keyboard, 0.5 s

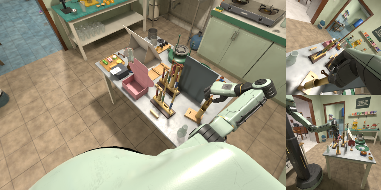R 400 682 449, 5 98 18, -82 -7 57, 18, tips 20 37 149, 31 74 150, 8 75 150, -13 48 80. Base. Head -39 55. Camera 974, 0 82 57, 100 0 0

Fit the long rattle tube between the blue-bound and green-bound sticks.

> d1 f11 s1 x1
